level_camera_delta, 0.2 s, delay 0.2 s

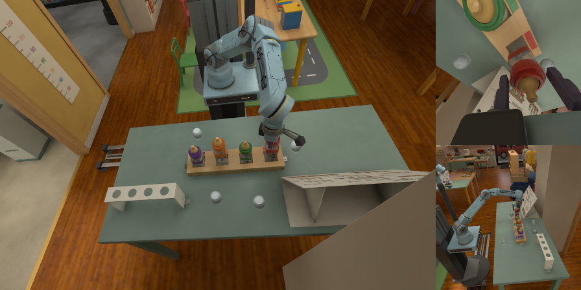R 104 643 421, 0 100 -1, 38 0 93, 59. Base. Camera 806, -11 82 56, 99 13 0

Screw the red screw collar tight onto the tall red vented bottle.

R524500500500401501500 B500500500
